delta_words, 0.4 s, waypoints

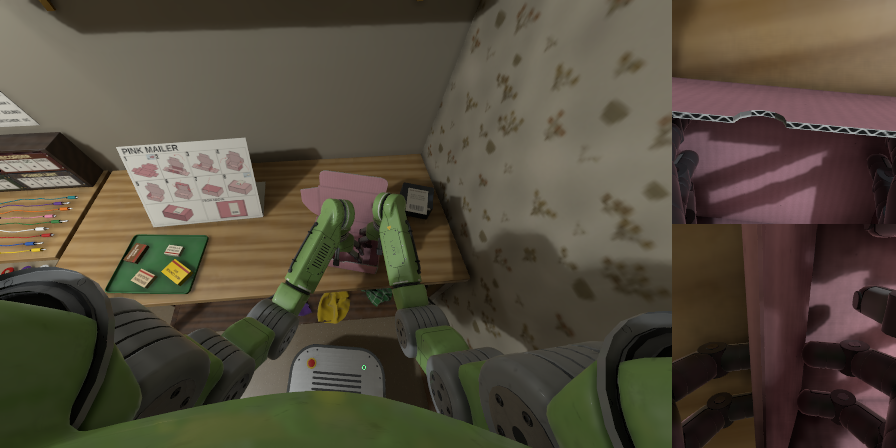R 144 769 407, -1 100 9, -99 -2 12, 22, tips 19 -19 128, 18 19 128, -18 16 128, -18 -20 128. L 15 755 353, 5 100 0, -99 5 13, 126, tips 19 74 147, 18 -74 147, -18 -74 146, -18 74 147. Base. Camera 784, 0 84 54, 100 0 0

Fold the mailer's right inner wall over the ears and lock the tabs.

R down 3 tipaway 0 close 18t500505498i500491496m500490496r500511496 L up 1 near 2t500500500i500500500m500500500r500501500 B500500500
